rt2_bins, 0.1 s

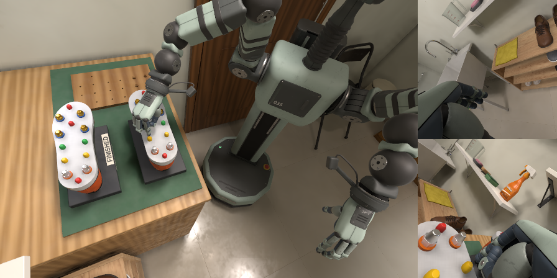R 481 -373 210, 30 8 -95, 95 -12 29, 0, tips 18 37 68, 14 40 105, 5 37 63, -9 34 56. L 545 135 250, 0 0 -100, -100 0 0, 81, tips 13 10 103, 18 -89 104, 3 -89 105, -11 -90 102. Base. Camera 750 -158 737, -53 -8 -84, -38 91 15

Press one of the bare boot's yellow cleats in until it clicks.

0 128 128 127 128 128 128 255 128 128 128 128 128 128 128 128 128 128 128 128 128 128 128 128 128 128 0 128 128 128 128 128 128 128 128 128 128 128 128 128 128 128
